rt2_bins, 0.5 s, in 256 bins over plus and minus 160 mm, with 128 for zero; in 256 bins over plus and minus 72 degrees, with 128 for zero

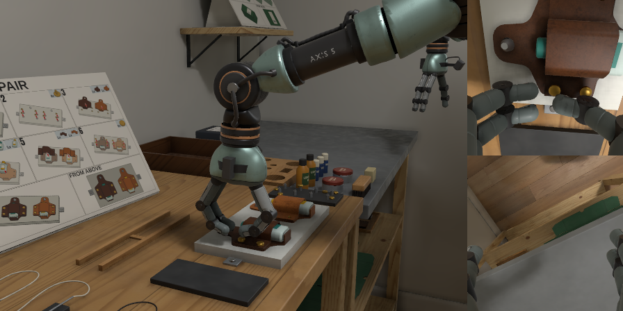R 546 -236 153, 0 0 -100, 0 100 0, 126, tips 0 -75 146, 12 74 147, -12 74 147. L 365 663 34, 5 3 -100, -91 -42 -5, 12, tips 0 16 130, 12 -14 131, -12 -13 130. Base. Camera -193 1120 326, 76 -62 -22, -63 -78 0

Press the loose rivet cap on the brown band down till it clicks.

0 128 128 128 128 128 128 0 128 128 128 128 128 128 128 128 128 147 132 123 135 112 127 230 128 128 128 128 128 128 128 128 128 128 128 128
